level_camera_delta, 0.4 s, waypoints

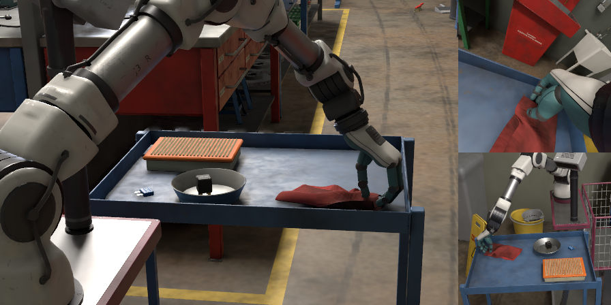R 261 556 1354, -10 99 6, 88 12 -47, 20, tips 15 30 125, 21 64 125, 4 65 125, -13 65 122. Camera 576, -1 32 95, 100 3 0

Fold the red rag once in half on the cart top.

R500500499500500500489t500509499i500496500m500496500r500492500
